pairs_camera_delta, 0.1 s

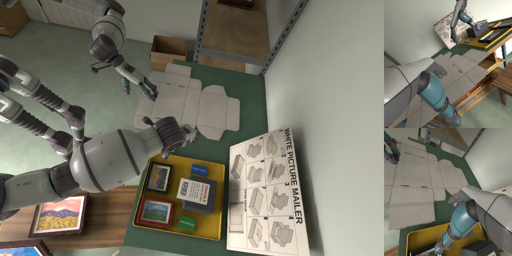R -56 77 827, -23 58 78, 67 -48 56, 119, tips 21 -14 152, 30 130 153, 6 130 154. L -251 -163 970, 6 57 82, -95 -22 22, 119, tips 21 14 152, 30 -130 154, 6 -130 154. Base. Camera 1692, 12 -50 -86

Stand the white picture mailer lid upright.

R: position x=+16 y=+13 z=-7 rotation rx=+1.5 ry=-4.4 rz=-8.3 thumb thumb_x=+0 thumb_y=+0 thumb_z=+0 index index_x=+0 index_y=+0 index_z=+0 middle middle_x=+0 middle_y=+0 middle_z=+0 | L: position x=-1 y=+1 z=+0 rotation rx=-0.1 ry=-0.2 rz=-0.1 thumb thumb_x=+0 thumb_y=+0 thumb_z=+0 index index_x=+0 index_y=+0 index_z=+0 middle middle_x=+0 middle_y=+0 middle_z=+0 | base forward=+0 left=+0 turn_left=+0.0
